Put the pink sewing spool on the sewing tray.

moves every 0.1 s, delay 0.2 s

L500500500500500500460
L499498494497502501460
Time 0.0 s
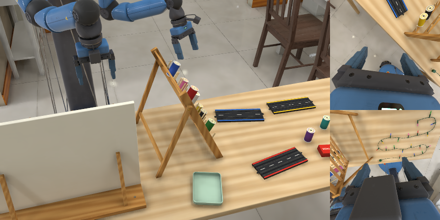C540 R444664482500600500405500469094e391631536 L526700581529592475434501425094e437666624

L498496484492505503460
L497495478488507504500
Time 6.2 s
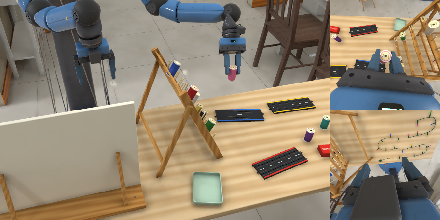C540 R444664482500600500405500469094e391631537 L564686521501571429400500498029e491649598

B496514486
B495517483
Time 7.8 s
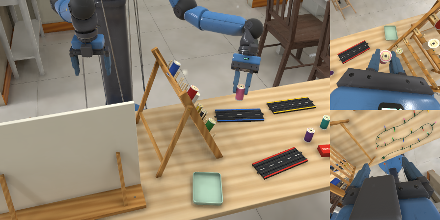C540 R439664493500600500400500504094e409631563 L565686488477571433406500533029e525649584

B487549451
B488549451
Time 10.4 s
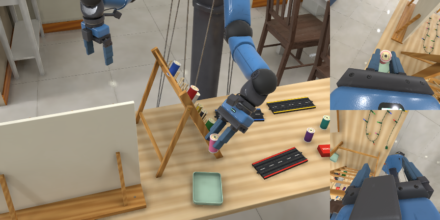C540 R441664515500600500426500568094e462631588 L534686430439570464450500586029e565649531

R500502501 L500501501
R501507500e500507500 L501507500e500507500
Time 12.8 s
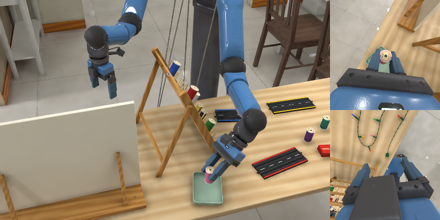C540 R441702515500600500426500568094e462668588 L534723430439571464450500586029e565686531

L500506502
L500514506
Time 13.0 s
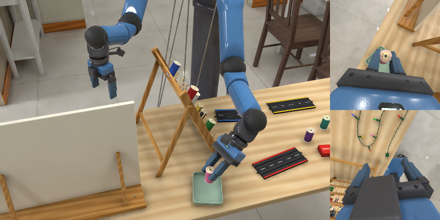C540 R441702515500600500426500568094e462668588 L533723430439571464450500586029e565686531

L500520507
L500524504
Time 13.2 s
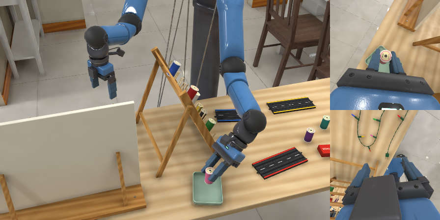C540 R441702515500600500426500568094e462668588 L533726431439571464450500586029e565687532

L500522503
L500516501
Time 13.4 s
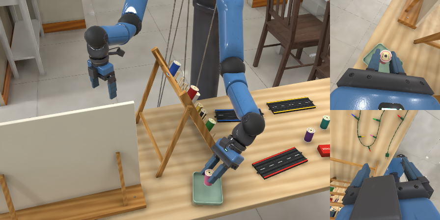C540 R441702515500600500426500568094e462668588 L533732432439570464450500586029e565688533

L501509500
hold
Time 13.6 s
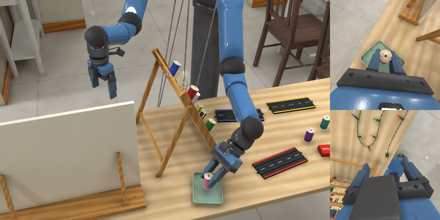C540 R441702515500600500426500568094e462668588 L533736432439570464450500586029e565688533

L500500501
hold
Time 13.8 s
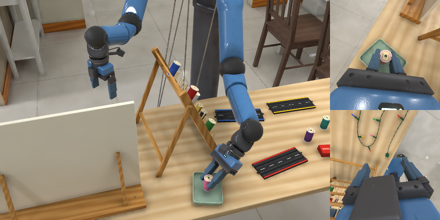C540 R441702515500600500426500568094e462668588 L534736432439571464450500586029e565688533

hold
L500501500
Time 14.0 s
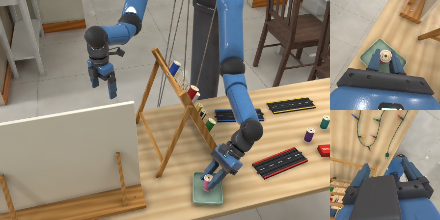C540 R441702515500600500426500568094e462668588 L533736433439571464450500586029e565688533

L500504500
L500505500
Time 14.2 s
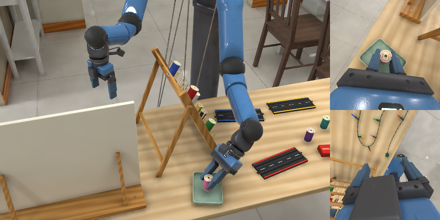C540 R441702515500600500426500568094e462668588 L533737433439571464450500586029e565688533

L500505500
L500505500
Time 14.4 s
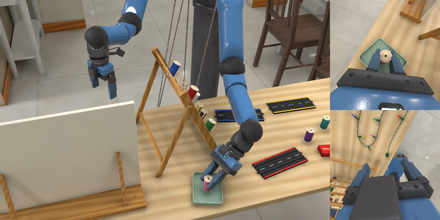C540 R441702515500600500426500568094e462668588 L533738433439571464450500586029e565688533

L500505500
L501505500
